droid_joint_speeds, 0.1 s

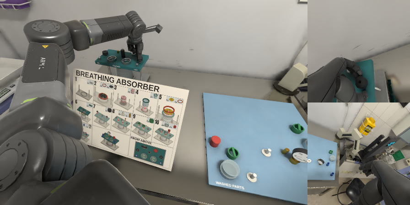R joints 122 65 -60 94 89 -115 28, 365 -386 484, 0 0 -100, 100 0 0, 96, tips 15 -12 123, 21 106 124, 4 106 125, -13 107 122, -28 104 102. L joints 111 64 -118 69 70 -65 62, 542 587 168, -1 0 -100, -63 -77 1, 42, tips 16 -18 124, 24 -75 126, 7 -76 125, -10 -40 64, -22 -40 57. Torso joints 379. Base. Head 41 45. Camera 53 54 551, 53 46 -71, 66 -75 0

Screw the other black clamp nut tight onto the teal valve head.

[0.00, 0.00, 0.00, 0.00, 0.00, 0.00, 0.00, 0.00, 0.000, 0.000, 0.000, 0.000, 0.000, 0.000, 0.000, 0.000, 0.000, 0.000, 0.000, 0.000, 0.000, 0.000, 0.000, -0.23, -0.59, 0.00, -0.64, 0.09, -0.89, 1.39, 0.57, 0.000, 0.000, 0.000, 0.000, 0.000, 0.000, 0.000, 0.000, 0.000, 0.000, 0.000, 0.000, 0.000, 0.000, 0.000, 0.001, 0.000, 0.000, 0.00, 0.00, 0.00]
